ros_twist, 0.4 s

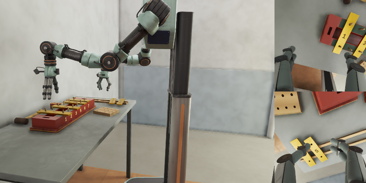R 395 -433 898, 3 -2 -100, 85 -53 3, 53, tips 0 -35 145, 12 35 147, -12 35 147. L 600 153 981, 0 0 -100, 0 -100 0, 126, tips 0 75 145, 12 -74 147, -12 -74 147. Base. Camera 204 1251 1222, -5 -98 -20, -100 4 2

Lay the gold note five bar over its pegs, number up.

right_twist: {linear: {x: -0.116, y: -0.144, z: -0.034}, angular: {x: -0.01, y: 0.01, z: 0.87}}
right_gripper: {position: 0.053}
right_thumb: {thumb_x: 0.000, thumb_y: 0.000, thumb_z: 0.000}
right_index: {index_x: 0.000, index_y: 0.000, index_z: 0.000}
right_middle: {middle_x: 0.000, middle_y: 0.000, middle_z: 0.000}
left_twist: {linear: {x: 0.000, y: -0.001, z: 0.000}, angular: {x: 0.00, y: 0.00, z: 0.00}}
left_gripper: {position: 0.126}
left_thumb: {thumb_x: 0.000, thumb_y: 0.000, thumb_z: 0.000}
left_index: {index_x: 0.000, index_y: 0.000, index_z: 0.000}
left_middle: {middle_x: 0.000, middle_y: 0.000, middle_z: 0.000}
cmd_vel: {linear: {x: 0.000, y: 0.000}, angular: {z: 0.000}}
